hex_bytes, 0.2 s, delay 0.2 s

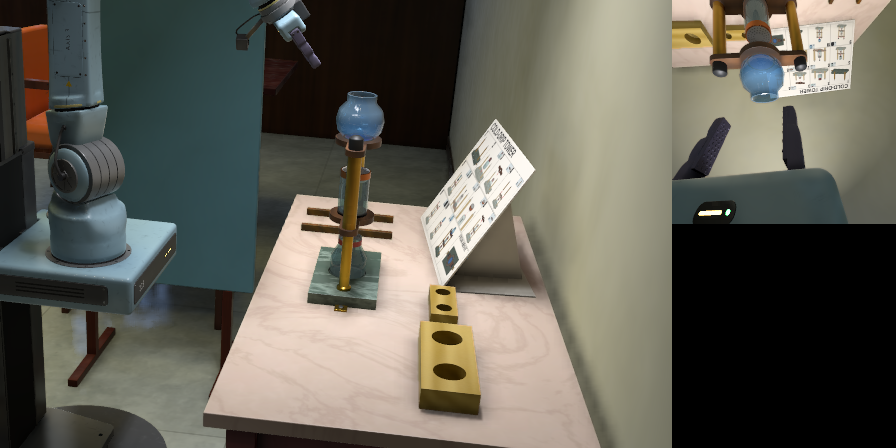R -33 259 1607, 60 79 10, -17 0 99, 65. Camera 702, 3 35 94, 100 -7 0

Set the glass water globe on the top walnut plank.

8078087F5800800800173
